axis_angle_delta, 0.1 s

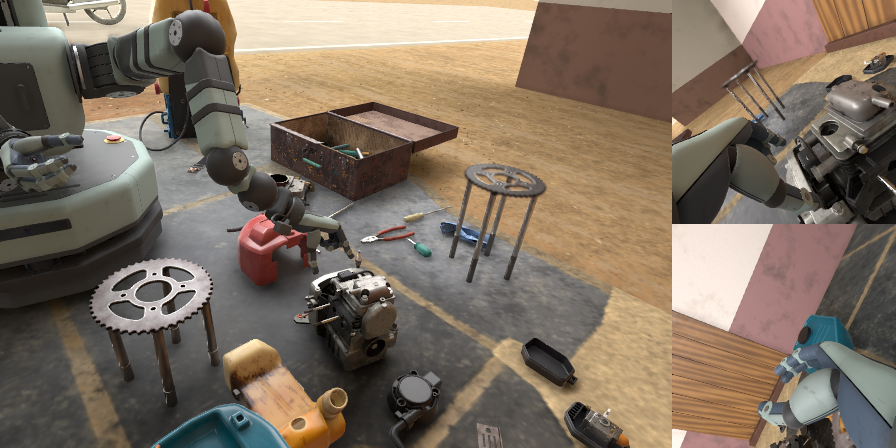R 472 110 423, 48 83 29, 86 -36 -37, 34, tips 13 16 105, 19 63 105, 6 62 105, -9 34 55. L 544 497 174, 31 17 -94, -1 -98 -19, 45, tips 13 0 105, 13 -79 107, 6 -37 62, -8 -34 55. Camera 1103 145 646, -73 46 -51, 50 86 6

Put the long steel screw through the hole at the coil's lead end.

right position: 0.0 0.0 0.0; rotation: -0.82 0.39 -0.41 0.1; gripper: 3.3; thumb: 0.0 -0.1 0.0; index: 0.0 0.0 0.0; middle: 0.0 0.0 0.0; ring: 0.0 0.0 -0.1
left position: 0.0 1.0 0.0; rotation: -0.56 -0.81 -0.18 8.2; gripper: 1.5; thumb: 0.1 -2.6 -0.1; index: 0.1 2.2 0.1; middle: 0.0 0.0 -0.3; ring: 0.0 0.0 -0.3
